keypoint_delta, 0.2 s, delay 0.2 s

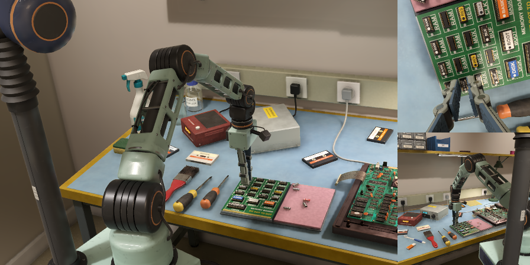R 52 950 1489, 0 100 -1, -41 -1 -91, 15. Base. Camera 1815, -5 46 89, 99 10 0

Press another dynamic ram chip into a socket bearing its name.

R511480498495501501503501498 B500500500
